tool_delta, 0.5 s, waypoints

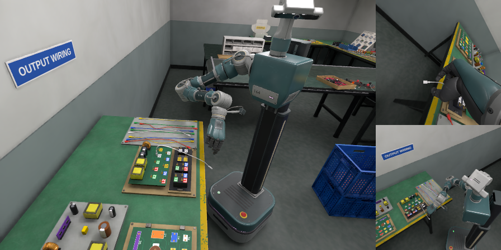R 147 572 699, -15 99 1, -4 0 -100, 9, tips 15 30 124, 16 64 126, 6 44 74, -10 40 66, -21 39 59. Base. Camera 1425, 3 54 84, 100 -5 0

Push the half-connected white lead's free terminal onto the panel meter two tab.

R509501537454469465501t500500500i500500500m500500500r500500500l500500500 B500500500
